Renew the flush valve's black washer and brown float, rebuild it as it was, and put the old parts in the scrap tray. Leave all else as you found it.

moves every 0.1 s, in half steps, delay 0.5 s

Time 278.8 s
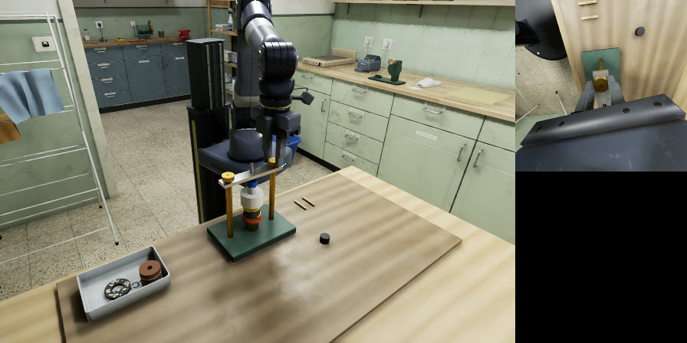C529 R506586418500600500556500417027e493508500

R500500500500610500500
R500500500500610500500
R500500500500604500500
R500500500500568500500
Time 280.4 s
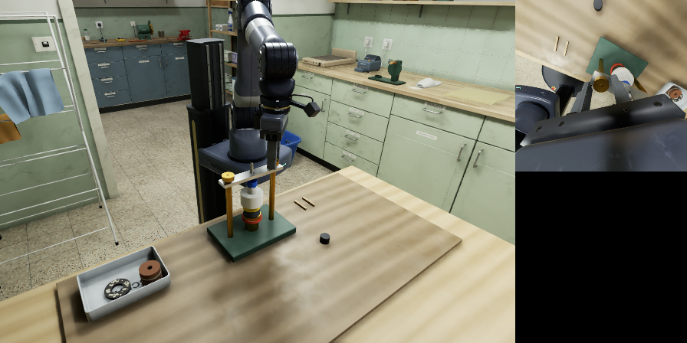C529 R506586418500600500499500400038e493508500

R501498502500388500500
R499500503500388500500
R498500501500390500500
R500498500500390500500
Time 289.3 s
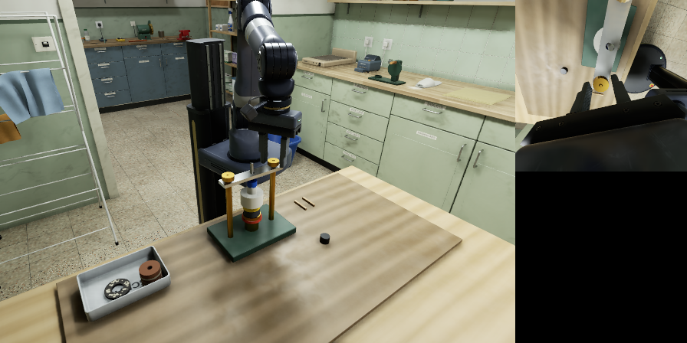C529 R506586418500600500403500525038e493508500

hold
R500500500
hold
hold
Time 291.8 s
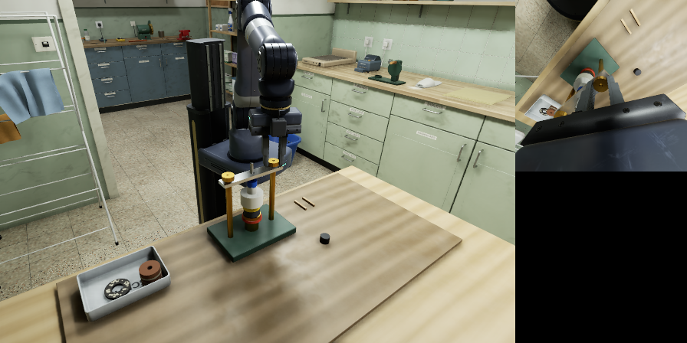C529 R506586418500600500600500494025e493508500

R499500503500584500500
R499500503500570500500
R499500503501556502500
R499500503501534502500
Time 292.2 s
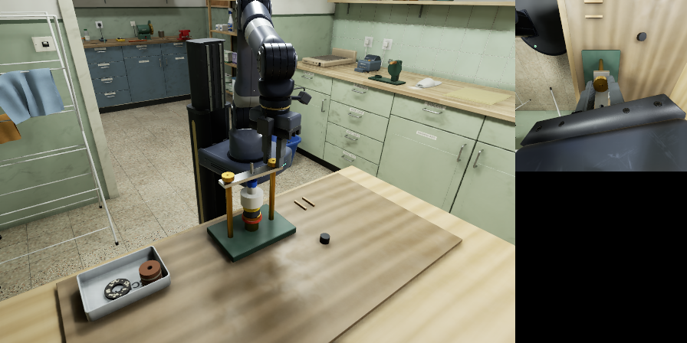C529 R506586418501600500564500423025e493508500

R498500501500516500500
hold
hold
R497500502500502500516
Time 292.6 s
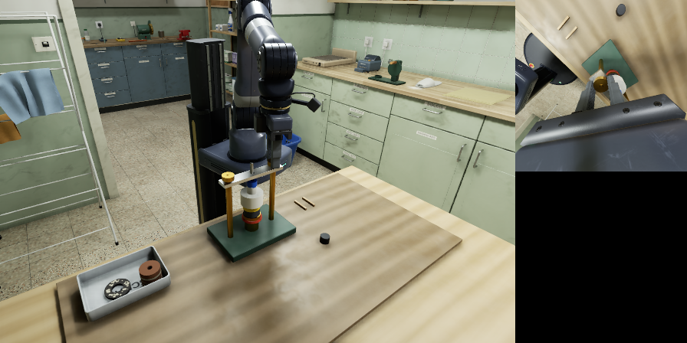C529 R506586418500600500512499401025e493508500

hold
hold
hold
hold
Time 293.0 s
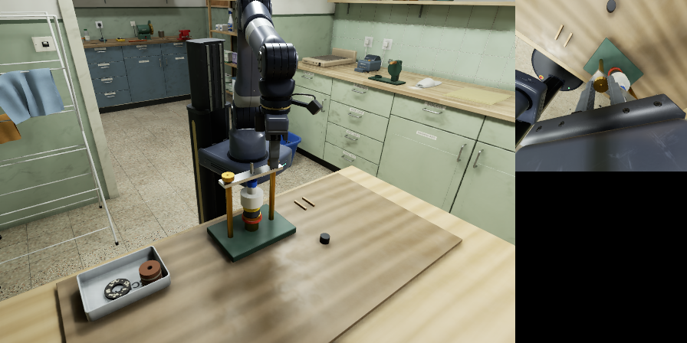C529 R506586418500600500503500400026e493508500

hold
hold
hold
R503500501
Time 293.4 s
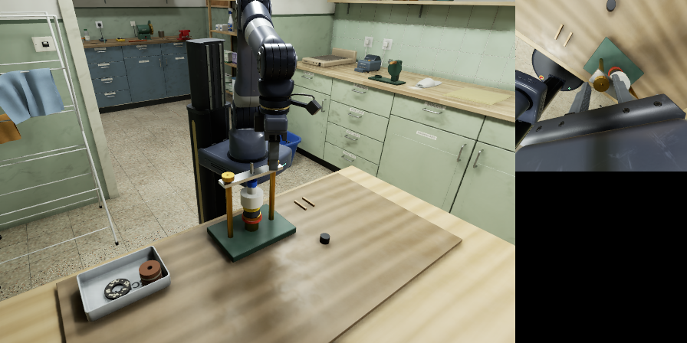C529 R506586418500600500502500400042e493508500

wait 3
R498482501
R500464500500500500496
R503452498
R511450496
R525462490
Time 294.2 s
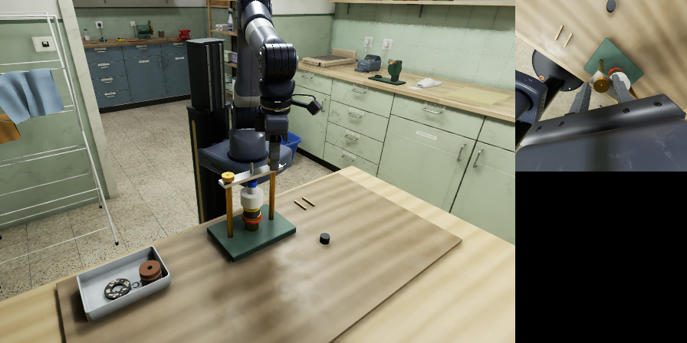C529 R506586418500600500502500400042e493508500

R537484483
R545514478
R550540475500498500500
R554562473
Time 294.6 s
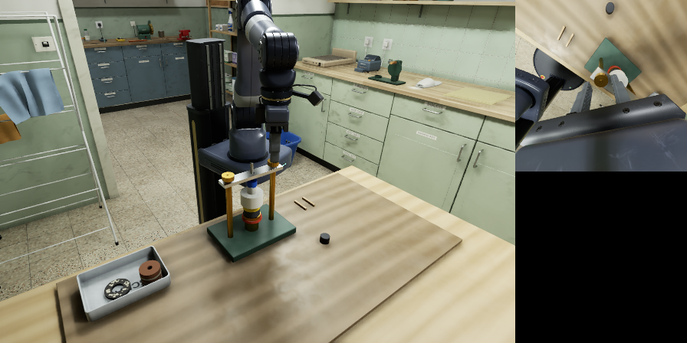C529 R507579418500600500502500400038e493507501

R554576473500498500500
R552582474
R549584476
R547586477499498498500
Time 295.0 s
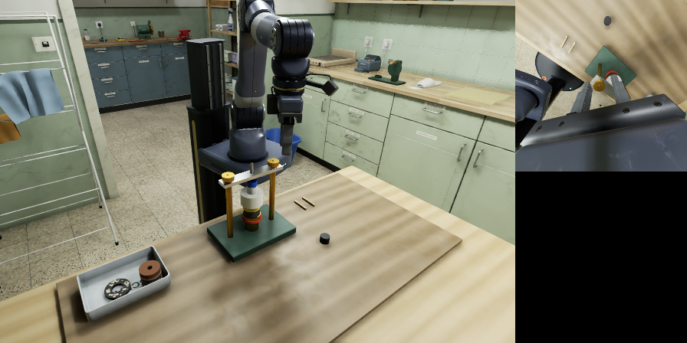C529 R515578414500600500502500400038e497510495

R548586479
R544580479
R537574483
R520556491
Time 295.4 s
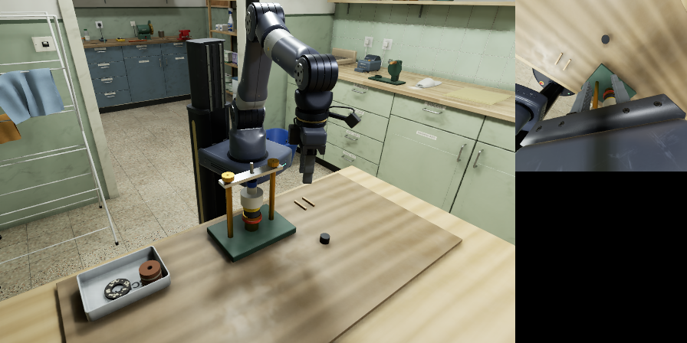C529 R527595408500600500503500400038e504516485

R505536497
R500518500
hold
hold
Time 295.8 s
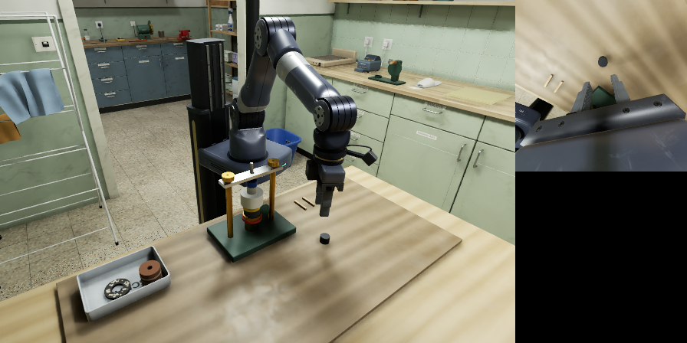C529 R537613403500600500504500400038e510525476

hold
hold
hold
R499510503500498500500
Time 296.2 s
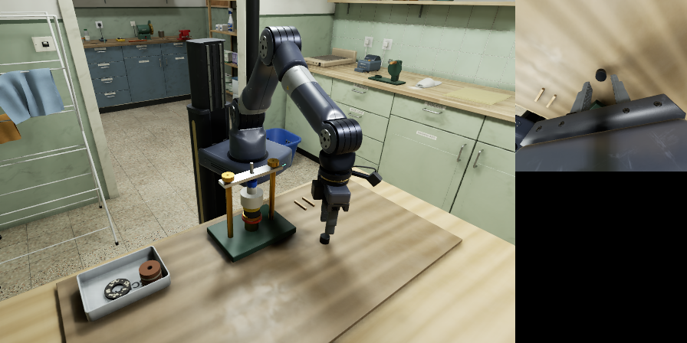C529 R539621402500600500504500400038e511527474

R498524504
R497536502
R498540501
R498534501
R498524501
R498510501
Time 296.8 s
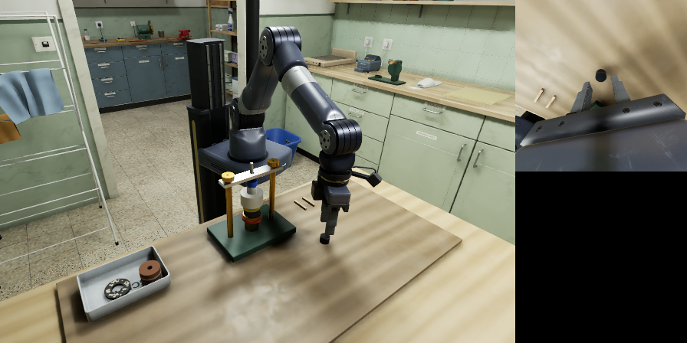C529 R539622402500600500505500400038e511528474

hold
hold
R501498502500500500476
hold
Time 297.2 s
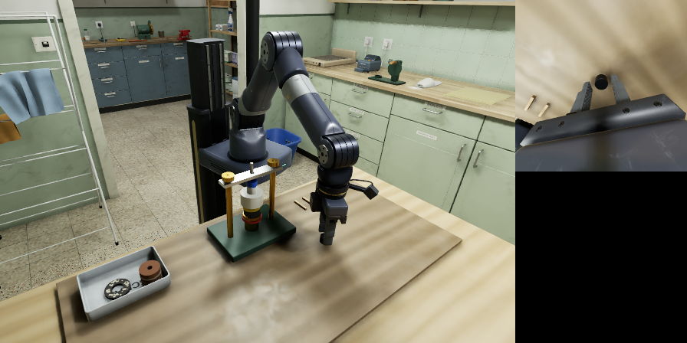C529 R539630402500600500505500400038e512530471

R498498501
hold
hold
hold
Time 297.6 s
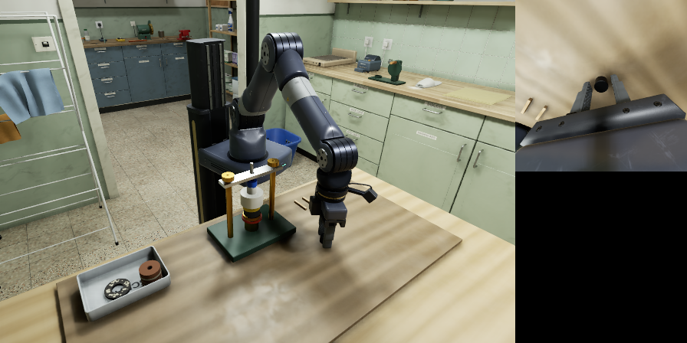C529 R539631402500600500505500400033e512531471

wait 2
R498482501
R497464502
R486442504
R475426505
R466412506
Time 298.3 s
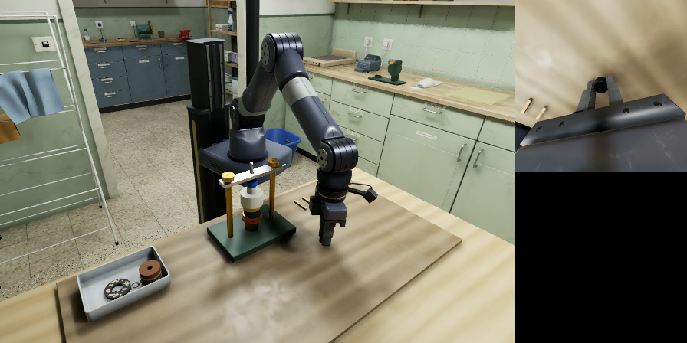C529 R539631402500600500505500400023e512531471

R463410508
R463408508
R463406508
R461408509
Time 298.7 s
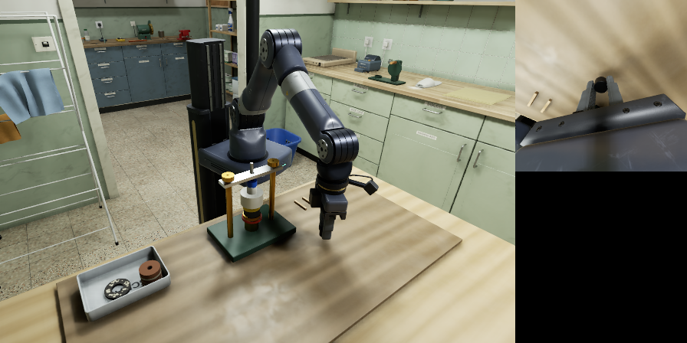C529 R537622402500600500505500400023e509526475

R458408508
R456410507
R451414507
R441422509
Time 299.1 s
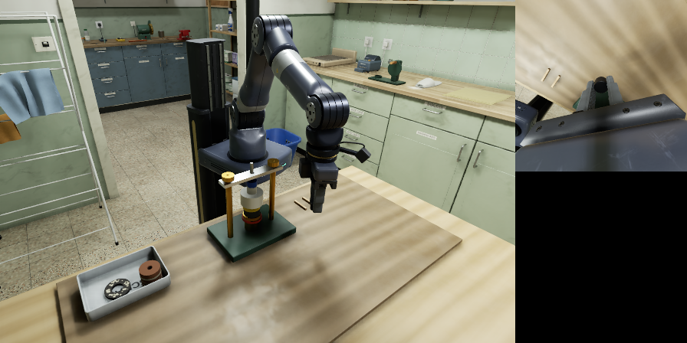C529 R529602404500600500505500400023e504519482

R435430512
R435452512
R434474510
R433490511
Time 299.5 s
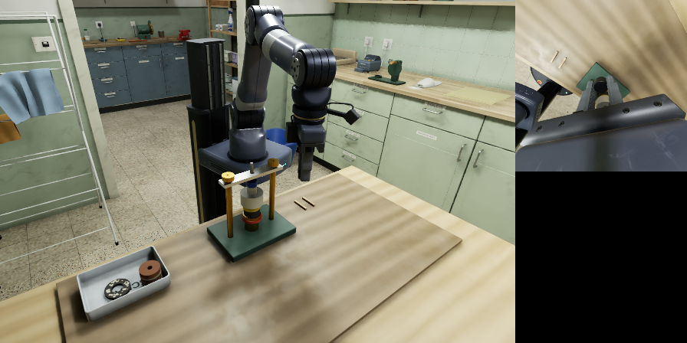C529 R520582405500600500505500400023e499514488

R434498510
R449506508
R469510506
R489506504
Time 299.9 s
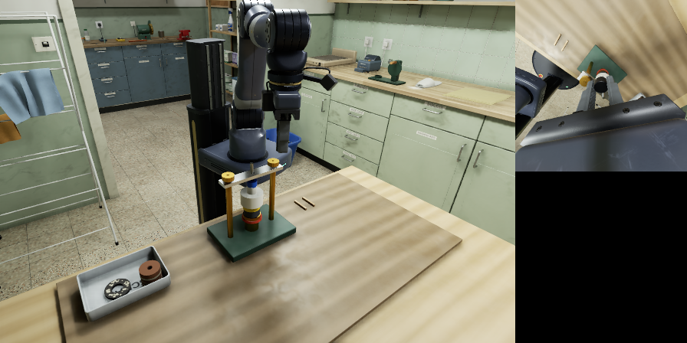C529 R506570408500600500505500400023e493511492

R496502500
hold
hold
hold
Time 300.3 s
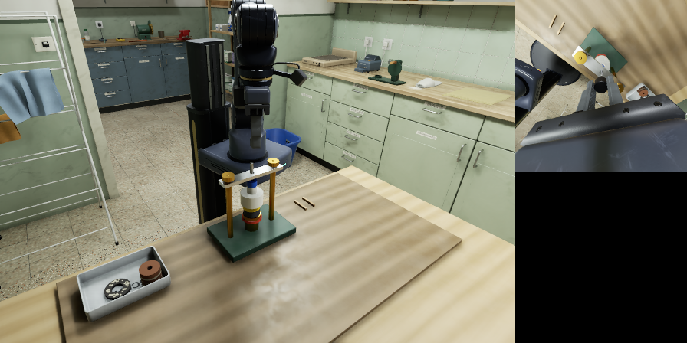C529 R494570409500600500505500400023e490510494

R501510502
R501524502
R501534502
R502538499
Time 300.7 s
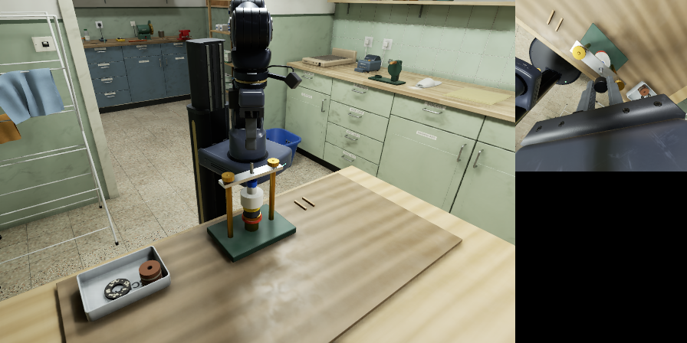C529 R493571409500600500505500400023e489510494

R503532501
R501520502
R498514501
R498512501
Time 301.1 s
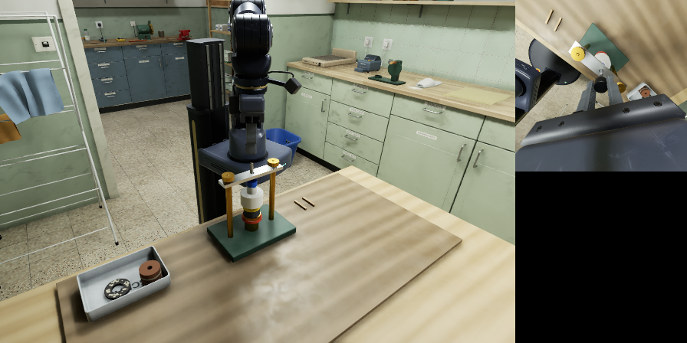C529 R493575409500600500505500400023e489510494

R498510501
hold
hold
hold
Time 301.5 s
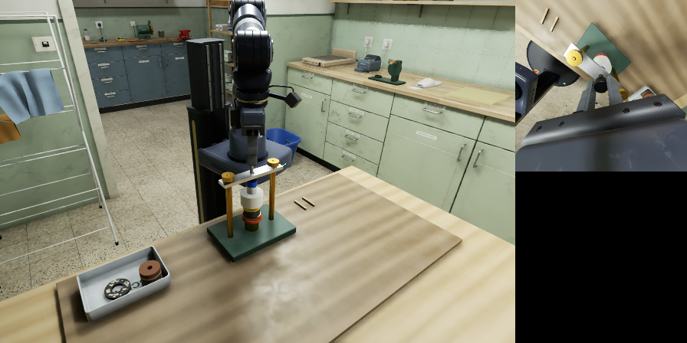C529 R493581409500600500505500400023e490510493

R500506500
R500516500
R498522501
R498528501
R498530501
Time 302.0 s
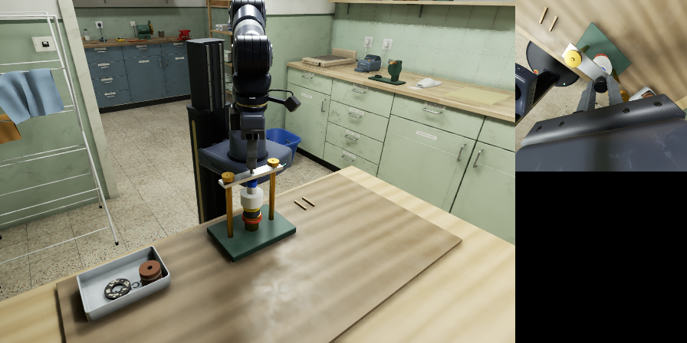C529 R493582409500600500505500400023e490511493

hold
hold
R498520501
R498512501
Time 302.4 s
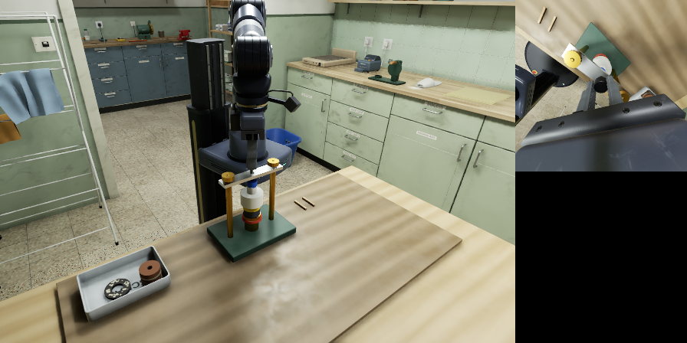C529 R493583409500600499505499400023e490510493

R498504501
R498498501
R498496501
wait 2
R498498501500500500517
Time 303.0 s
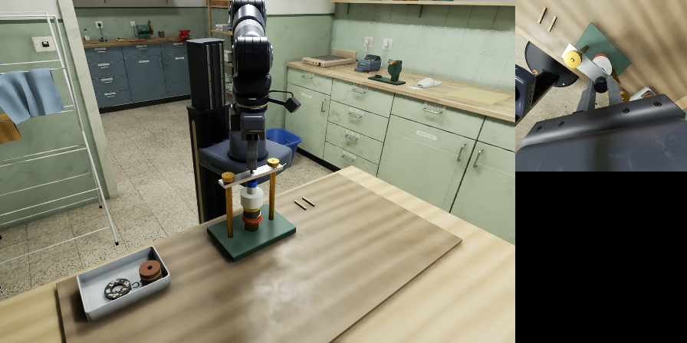C529 R493583409500600499505499400023e490511493

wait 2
R500496500
R501482502
R499464503
R500440507
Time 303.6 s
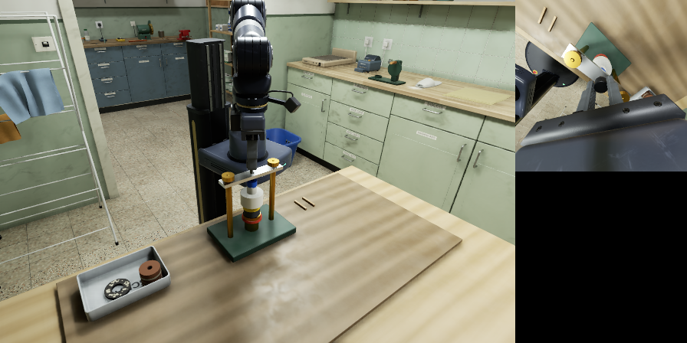C529 R493582409500600499505499400031e490510493

R497424515500500500540
R497426534500500500540
R493438555500500500540
R489452578500500500540
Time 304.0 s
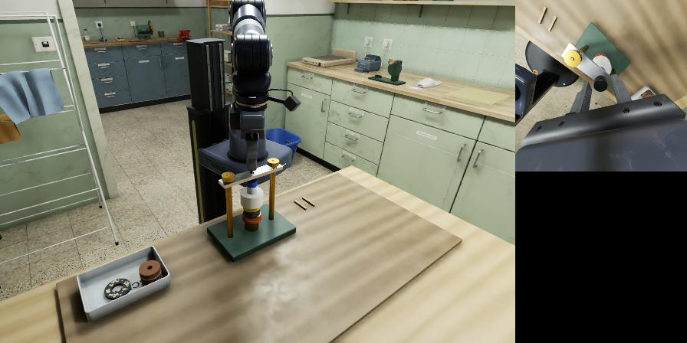C529 R493580409500600500505500400040e490510494

R488462590500502500540
R489466597502502499540
R488468599503500501533
R488470595
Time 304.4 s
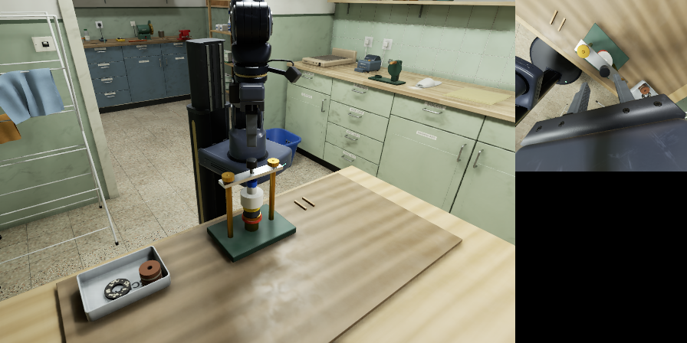C529 R493565414500600499505499400055e489507501

R488474583
R492480562
R495486540
R497494518
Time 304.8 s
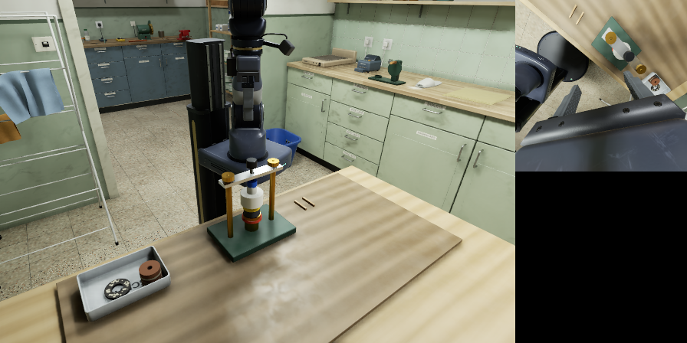C529 R490557434500600499504499400091e488502522

R499498505
hold
hold
hold
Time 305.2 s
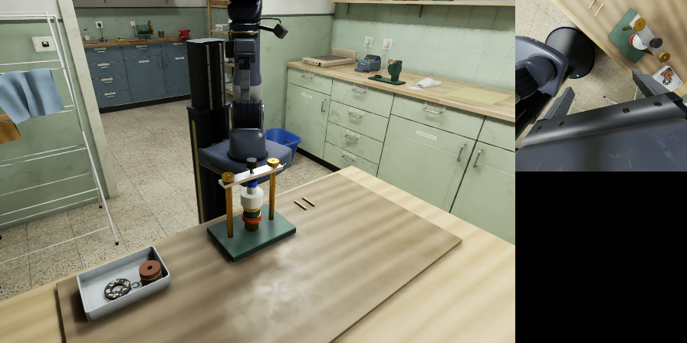C529 R488551450500600500504500400110e487501535

hold
hold
hold
hold
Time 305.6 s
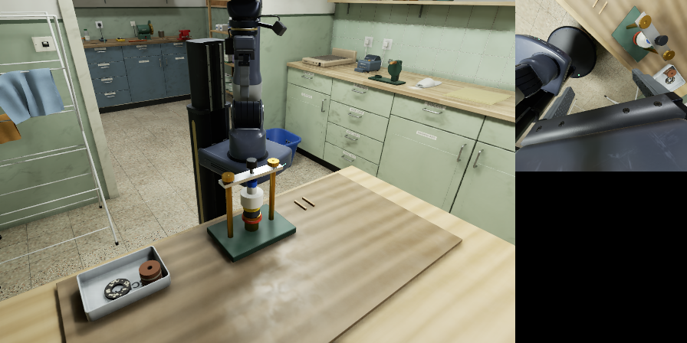C529 R488551452500600500504500400110e487501536

hold
hold
hold
hold
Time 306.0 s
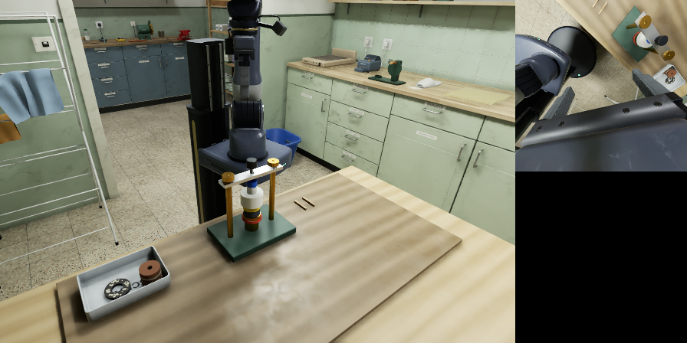C529 R488551452500600500504500400110e487501536

hold
hold
hold
hold
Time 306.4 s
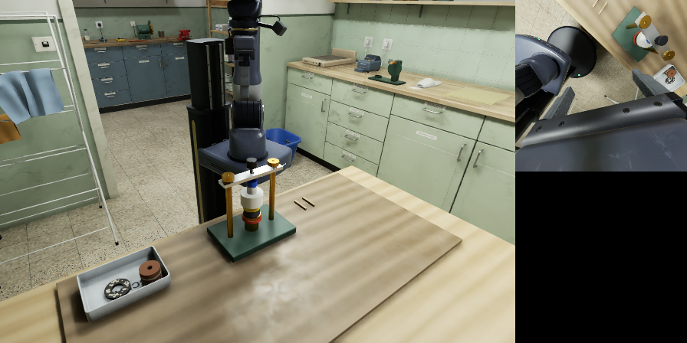C529 R488551452500600500504500400110e487501536

done
